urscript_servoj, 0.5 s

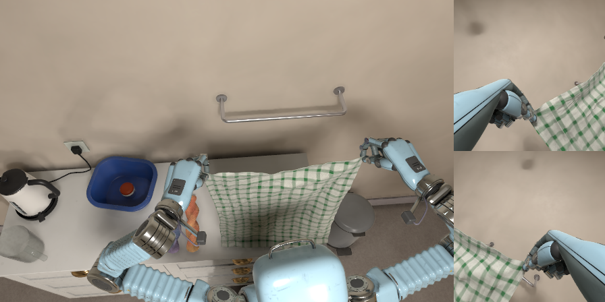R joints 54 88 27 119 97 -87 42, 376 -232 1455, 34 29 -89, 88 24 41, 0, tips 19 83 125, 19 94 128, 6 69 79, -10 65 58, -22 62 51. L joints 59 83 23 126 94 -90 48, 373 201 1437, 34 -30 -89, -88 25 -41, 0, tips 17 -79 126, 18 -94 128, 7 -71 80, -9 -65 57, -22 -62 51. Torso joints 443. Camera -44 156 2232, 52 -2 -86, -7 -100 -2
servoj([0.9435, 1.5281, 0.4683, 2.0764, 1.6967, -1.5250, 0.7274]) # right
rq_move(255) # right
set_thumb([0.019, 0.083, 0.125]) # right
set_index([0.019, 0.094, 0.128]) # right
set_middle([0.006, 0.069, 0.079]) # right
set_ring([-0.010, 0.065, 0.058]) # right
set_little([-0.022, 0.062, 0.051]) # right
servoj([1.0278, 1.4489, 0.4081, 2.1908, 1.6416, -1.5675, 0.8381]) # left
rq_move(255) # left
set_thumb([0.017, -0.079, 0.126]) # left
set_index([0.018, -0.094, 0.128]) # left
set_middle([0.007, -0.071, 0.080]) # left
set_ring([-0.009, -0.065, 0.057]) # left
set_little([-0.022, -0.062, 0.051]) # left
set_torso([0.443])

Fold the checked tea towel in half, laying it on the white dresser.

rq_move(254) # right
set_thumb([0.018, 0.102, 0.117]) # right
set_index([0.022, 0.070, 0.118]) # right
set_middle([0.007, 0.068, 0.075]) # right
set_little([-0.021, 0.062, 0.051]) # right
set_thumb([0.018, -0.098, 0.119]) # left
set_index([0.022, -0.073, 0.119]) # left
set_middle([0.007, -0.070, 0.076]) # left
set_ring([-0.010, -0.065, 0.057]) # left
set_little([-0.021, -0.062, 0.051]) # left
